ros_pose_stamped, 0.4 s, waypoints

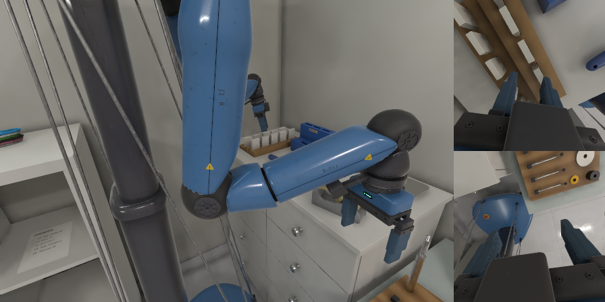R 305 -290 132, 0 0 -100, 0 -100 0, 94. L 459 436 114, 20 -12 -97, -54 -84 0, 37. Base. Camera -62 -545 512, 28 86 -42, 94 -34 -7
right_pose: {position: {x: 0.3046, y: -0.2904, z: 0.1325}, orientation: {x: -1.000, y: 0.000, z: 0.000, w: 0.000}}
right_gripper: {position: 0.0940}
left_pose: {position: {x: 0.4588, y: 0.4359, z: 0.1140}, orientation: {x: 0.954, y: -0.278, z: 0.112, w: 0.032}}
left_gripper: {position: 0.0374}
base: {forward: 0.0000, left: 0.0000, turn_left: 0.000}

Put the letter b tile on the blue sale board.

right_pose: {position: {x: 0.3049, y: -0.2901, z: 0.1325}, orientation: {x: -1.000, y: 0.000, z: 0.000, w: 0.000}}
left_pose: {position: {x: 0.4521, y: 0.4217, z: 0.1026}, orientation: {x: 0.999, y: -0.041, z: 0.036, w: 0.001}}
base: {forward: 0.0002, left: 0.0001, turn_left: 0.000}
